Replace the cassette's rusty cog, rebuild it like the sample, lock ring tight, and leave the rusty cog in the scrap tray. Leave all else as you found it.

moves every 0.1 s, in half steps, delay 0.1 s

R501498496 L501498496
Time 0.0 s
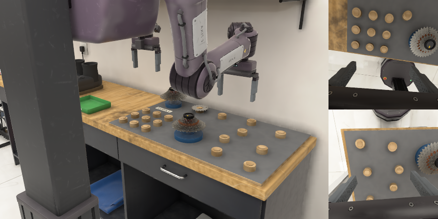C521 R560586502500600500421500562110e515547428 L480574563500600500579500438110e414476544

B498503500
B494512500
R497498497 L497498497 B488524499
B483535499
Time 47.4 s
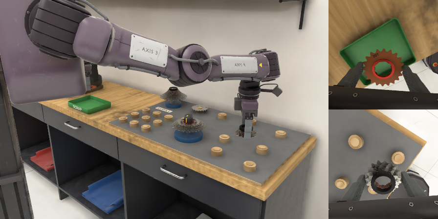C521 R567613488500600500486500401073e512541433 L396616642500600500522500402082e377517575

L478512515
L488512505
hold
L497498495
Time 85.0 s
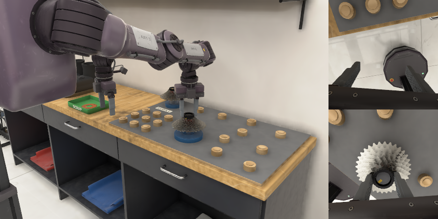C521 R522617540500600500599500511044e497538468 L440612543500600500552500415094e372518555

R498498493500590500500e499512496
R498498493500598500500
R498498493500600500500
R497498495500600500500
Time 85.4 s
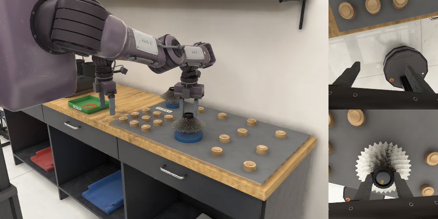C521 R522617540500600500584500446044e497541466 L440612543500600500552500415094e372518555

R497498495500600500500
R497498495500600500500
R497498495500600500500e493518494
R497498495500600500500
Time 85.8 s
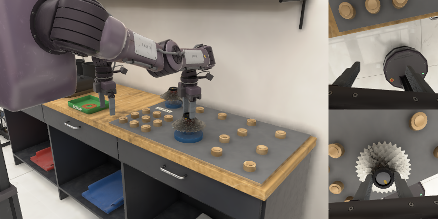C521 R522617540500600500522500403044e496545465 L440612543500600500552500415094e372518555

R497498495500600500500
R497498495500600500500
R497498495500600500500
R497498497500600500500
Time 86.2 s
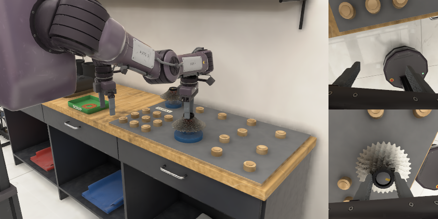C521 R522617539500600500447500415044e494551463 L440612543500600500552500415094e372517555

R497498497500600500500
R497498497500600500500
R497498497502598500500
R497498497502598500500
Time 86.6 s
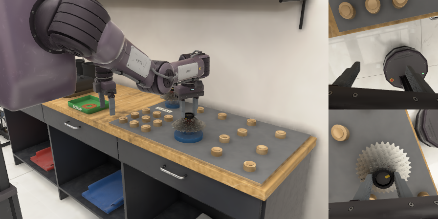C521 R522617539500600500403500477044e489558461 L440612543500600500552500415094e372517555

R499498498500600502500
R499498498500600500500
R499498498502598500500
R499498498502598500500
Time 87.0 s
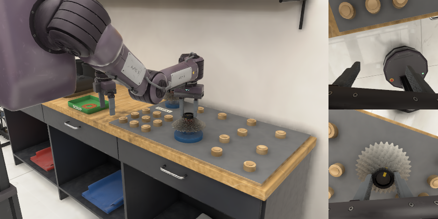C521 R522617539500600500414500551044e484563459 L440612543500600500552500415094e372517555

R499498498500598500500
R499498496500600500500
R499498496502600500500
R499498496500598500500
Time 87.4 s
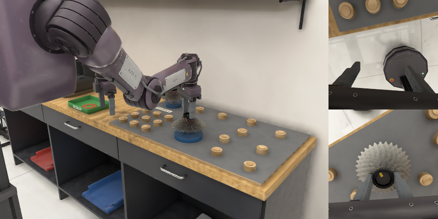C521 R522617540500600500484500599044e481566458 L440612543500600500552500415094e372517555

R499498496500576500500
R499498496500534500500
R499498496500508500500
hold
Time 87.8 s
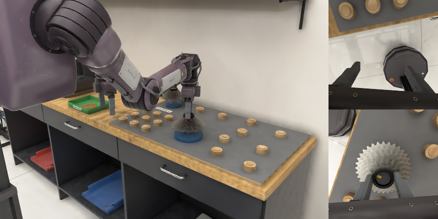C521 R522618540500600500519500598043e480566458 L440612543500600500552500415094e372517555

hold
R499498496500498500510
hold
hold
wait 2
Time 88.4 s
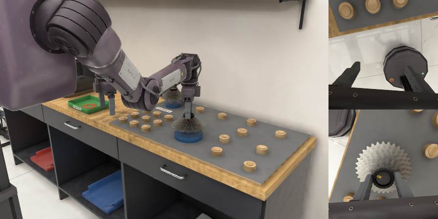C521 R522618539500600500519500598053e480566458 L440612543500600500552500415094e372517555

hold
R501498496500476500500
R501498496500436500500
R501498496502410500500
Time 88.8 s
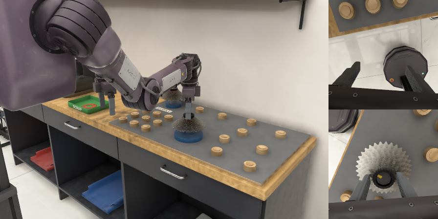C521 R522618539500600500495500600053e481566458 L440612543500600500552500415094e372517555

R499498498502402500500
R499498498500400500500
R499498498500400500500
R499498496500402500500
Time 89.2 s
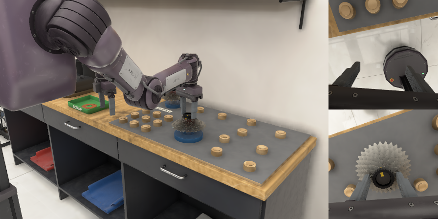C521 R522618539500600500420500561053e483564459 L440612543500600500552500415094e372517555

R499496496500402500500
R499498496500400500500e529468515
R499498498500400500500
R499498496500402502500
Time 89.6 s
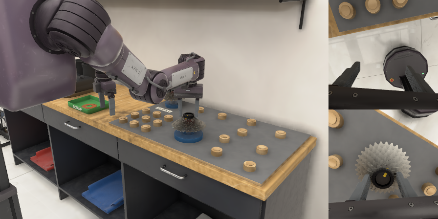C521 R522618540500600500401500487053e488560461 L440612543500600500552500415094e372518555

R499498496500402502500
R499496496500402500500
R499496496500402500500
R497498495500400500500
